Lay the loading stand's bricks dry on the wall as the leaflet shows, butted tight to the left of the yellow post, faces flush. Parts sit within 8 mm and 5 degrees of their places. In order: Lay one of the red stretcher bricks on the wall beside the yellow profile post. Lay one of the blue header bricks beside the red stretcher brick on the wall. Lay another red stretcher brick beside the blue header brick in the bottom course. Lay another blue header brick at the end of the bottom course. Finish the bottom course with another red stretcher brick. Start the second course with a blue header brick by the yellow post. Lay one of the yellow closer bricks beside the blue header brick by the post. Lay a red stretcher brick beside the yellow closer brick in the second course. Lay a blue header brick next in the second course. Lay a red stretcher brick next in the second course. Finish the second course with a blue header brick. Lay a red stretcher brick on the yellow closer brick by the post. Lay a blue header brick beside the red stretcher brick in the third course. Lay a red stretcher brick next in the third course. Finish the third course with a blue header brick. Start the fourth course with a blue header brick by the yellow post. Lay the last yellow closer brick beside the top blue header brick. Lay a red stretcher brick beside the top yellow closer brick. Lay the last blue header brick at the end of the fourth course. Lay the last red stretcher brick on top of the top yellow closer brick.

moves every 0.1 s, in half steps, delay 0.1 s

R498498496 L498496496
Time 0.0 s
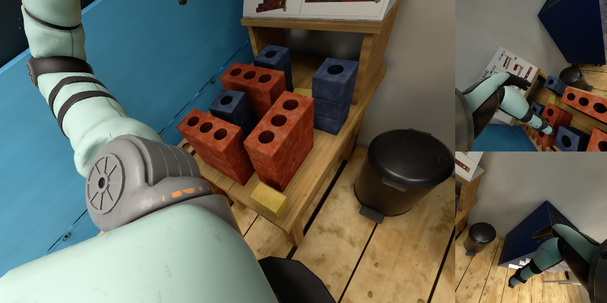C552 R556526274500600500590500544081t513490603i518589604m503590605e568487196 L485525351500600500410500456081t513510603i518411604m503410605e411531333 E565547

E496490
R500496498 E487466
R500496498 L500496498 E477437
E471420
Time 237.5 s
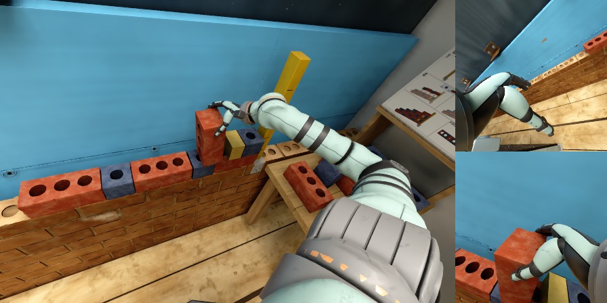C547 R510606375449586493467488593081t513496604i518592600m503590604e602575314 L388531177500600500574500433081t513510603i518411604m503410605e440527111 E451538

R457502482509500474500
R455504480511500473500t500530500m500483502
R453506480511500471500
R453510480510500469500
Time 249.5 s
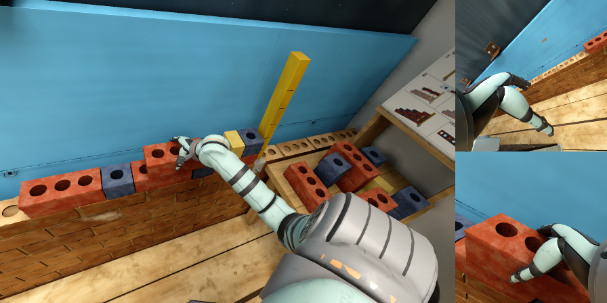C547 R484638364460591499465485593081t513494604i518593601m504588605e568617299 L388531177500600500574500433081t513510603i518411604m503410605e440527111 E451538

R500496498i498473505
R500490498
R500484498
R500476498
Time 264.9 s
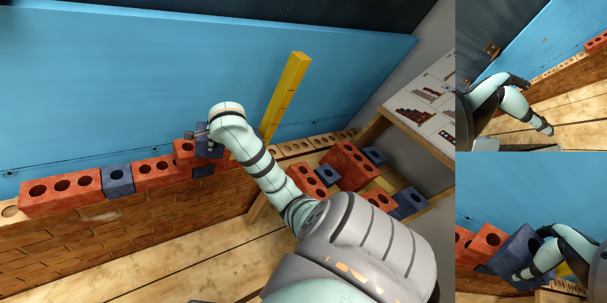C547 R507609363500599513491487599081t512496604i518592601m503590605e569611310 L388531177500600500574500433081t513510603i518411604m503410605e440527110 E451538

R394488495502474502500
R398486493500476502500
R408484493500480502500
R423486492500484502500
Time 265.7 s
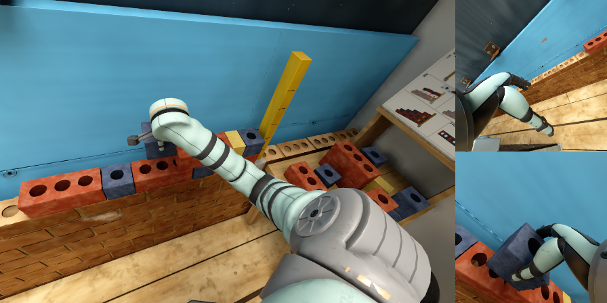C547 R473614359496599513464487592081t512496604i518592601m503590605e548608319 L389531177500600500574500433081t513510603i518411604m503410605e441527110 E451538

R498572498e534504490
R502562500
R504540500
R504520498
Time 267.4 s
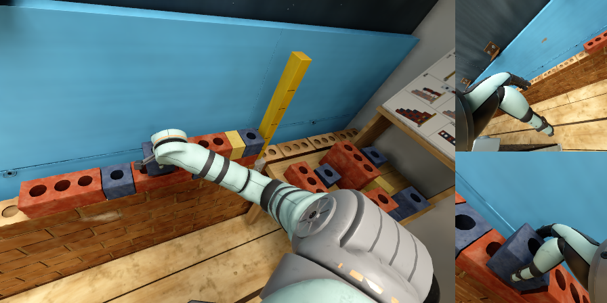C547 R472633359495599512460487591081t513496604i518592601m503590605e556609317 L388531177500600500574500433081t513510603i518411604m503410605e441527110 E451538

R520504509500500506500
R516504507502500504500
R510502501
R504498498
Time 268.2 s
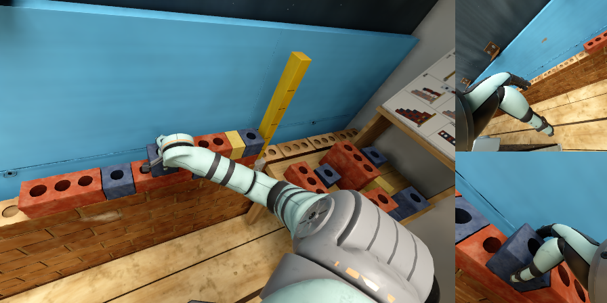C547 R475637361492599512461485591081t513495604i518592601m503590605e560609316 L388531177500600500574500433081t513510603i518411604m503410605e441527110 E451538

Rt500499501i500501499m500502499
Rt500499500i500502498m500502498
Rt500498500i500503498m500503498
Ri500503498m500503498
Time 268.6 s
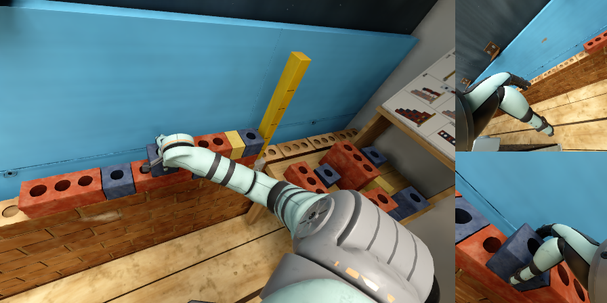C547 R475637361492599513461485591081t513492604i518595599m503593603e560609316 L388531177500600500574500433081t513510603i518411604m503410605e440527111 E451538

Ri500501499m500501499
Rt500501499i500498501m500499500
Ri500496503m500498501
Rt501503500i500496503m500499501
Rt500497500
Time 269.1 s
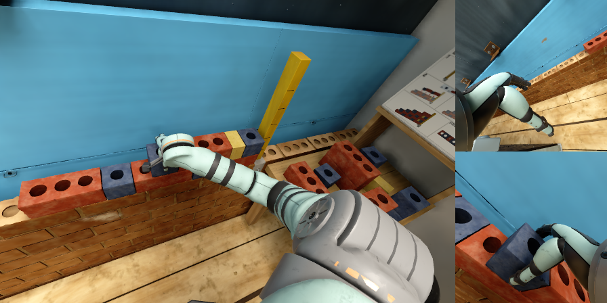C547 R475637361492599513461485591081t513492603i518595599m503593603e560609316 L388531177500600500574500433081t513510603i518411604m503410605e440527110 E451538

hold
Ri500498501
hold
Ri500497502
hold
R502500500
Rt500501500i500496502
hold
Rt500501500i499495502
Ri499494501
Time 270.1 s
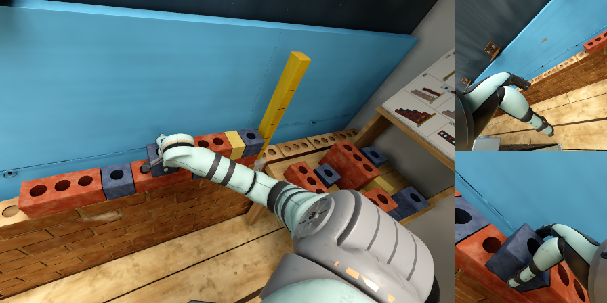C547 R475637361492599513461485591081t513489603i518595601m503593603e560609316 L388531177500600500574500433081t513510603i518411604m503410605e440527111 E451538

R502494498t500493497i499502497m500505497
R504484498t497491495i500506495m500506496
R512468499t497492496i500509494
R526450501t499496497i501507497
R548442502500504500500t502498499i500502500e534484508
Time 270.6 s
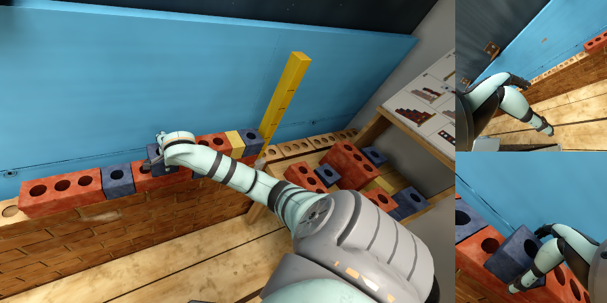C547 R476633361492599513461485591081t511481599i517599596m503598600e561608317 L388531177500600500574500433081t513510603i518411604m503410605e440527110 E451538

R572442502500510502500i500498502m500501500
R590448501502518504500i500497503
R600456501502524506500
R604466501502530506500
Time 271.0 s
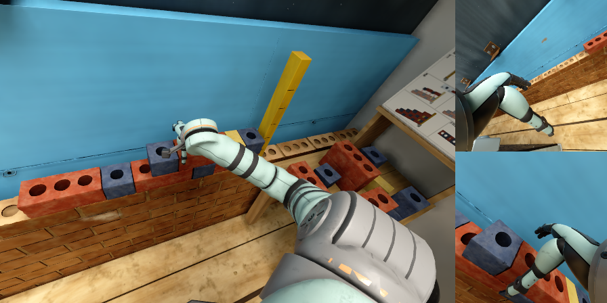C547 R491621362491599514468484593081t513479598i517600597m503600599e572605316 L388531177500600500574500433081t513510603i518411604m503410605e440527110 E451538

R606474503502534506500
R604482503502536508500
R602486501504536508500e549496449
R598490501504536506500e543496450
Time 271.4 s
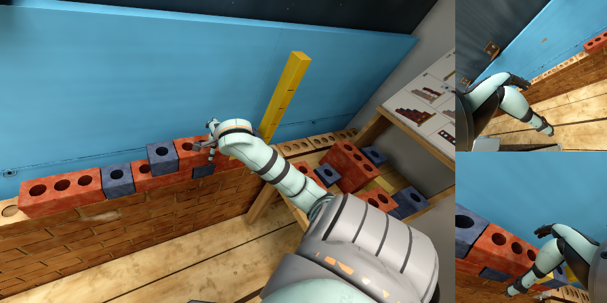C547 R513615363488598518492481598081t513479598i518599598m503600599e585604307 L388531177500600500574500433081t513510603i518411604m503410605e440527111 E451538

R596494499502536506500e533502448
R594496499502538508500e527506447
R592500499504538508500e523506449
R590504499504538508500e519504449
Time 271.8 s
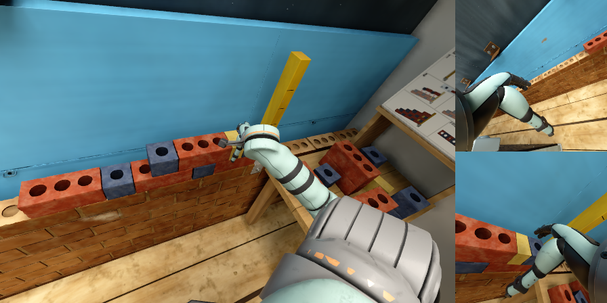C547 R534614365488597523519480596081t513479598i518599598m503600599e594604296 L388531177500600500574500433081t513510603i518411604m503410605e440527111 E451538

R588506500504538508500
R588508498504536506500
R590514497504536506500
R590518497504538508500
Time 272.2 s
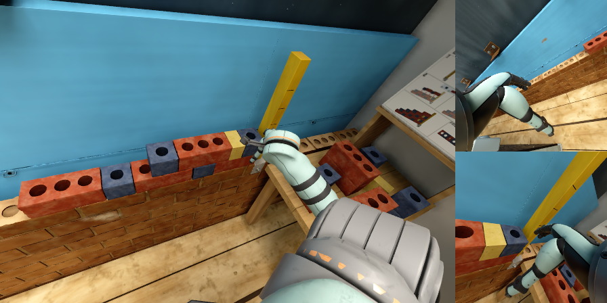C547 R553616366489595529546479587081t513479598i518599598m503600599e599605285 L388531177500600500574500433081t513510603i518411604m503410605e440527111 E451538

R590522497502538508500e504504460
R592526497502536508500e506500464
R594530495504536508500e502502464
R594536495504536508500e500504468
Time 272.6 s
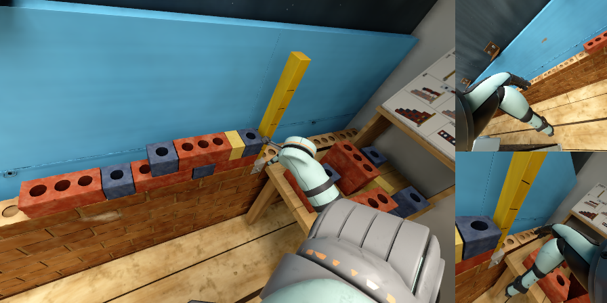C547 R573620367491594533569482570081t513479598i518599598m503600599e601605276 L388531177500600500574500433081t513510603i518411604m503410605e440527111 E451538

R596540495504536508500e499502472
R596546493504534506500e499500476
R596550493502530506500
R590550493502524504500
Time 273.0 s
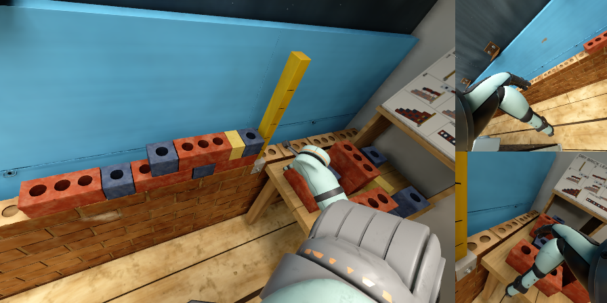C547 R594630367494593537586485549081t513479598i518599598m503600599e601605269 L388531177500600500574500433081t513510603i518411604m503410605e440527111 E451538

R578548494502518502500
R562540495502512502500
R546528496
R530516496
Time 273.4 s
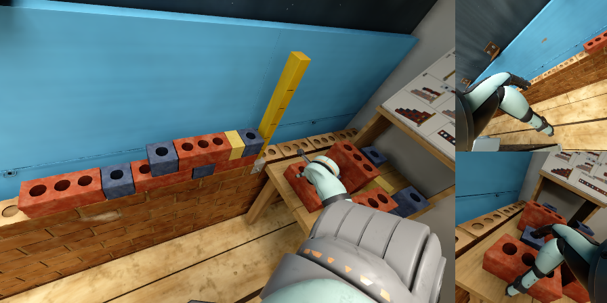C547 R611640367497592539592488537081t513479598i518599598m503600599e602605267 L388531177500600500574500433081t513510603i518411604m503410605e440527111 E451538

R518506497
R512506499
R508512500
R506512500e504496502
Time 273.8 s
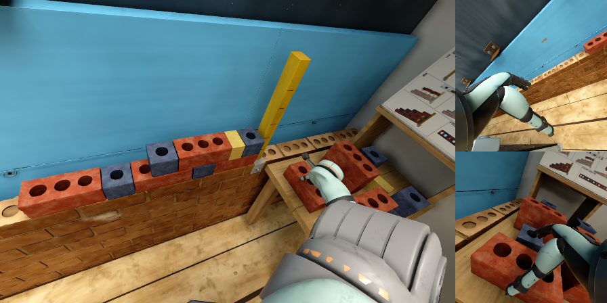C547 R615643367497592539592488536081t513479598i518599598m503600599e603604267 L388531177500600500574500433081t513510603i518411604m503410605e440527111 E451538

hold
hold
hold
R500506498
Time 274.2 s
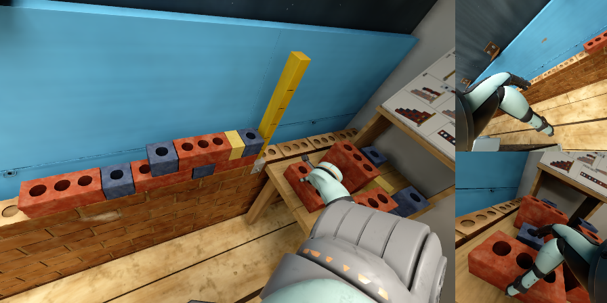C547 R616645367497592539592487536081t513479598i518599598m503600599e603603267 L388531177500600500574500433081t513510603i518411604m503410605e440527111 E451538

R500516498
R500530498
R500542498
R502542500
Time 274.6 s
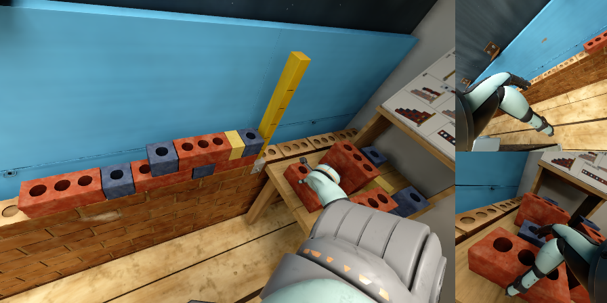C547 R616649367497592539592488536081t513479598i518599598m503600599e602604267 L388531177500600500574500433081t513510603i518411604m503410605e440527111 E451538

R502536498
R500526498
R500514500
R502504500
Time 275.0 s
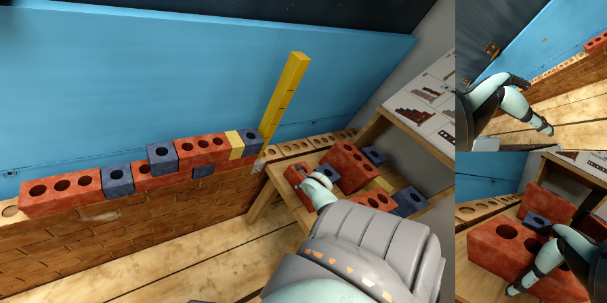C547 R616658367497592539592488536081t513479598i518599598m503600599e599607267 L388531177500600500574500433081t513510603i518411604m503410605e440527111 E451538

Ri500499500
R500500498
Rt500502501i500498501m500497502
Rt500505502i500499500m500495503
Ri500499500m500495503
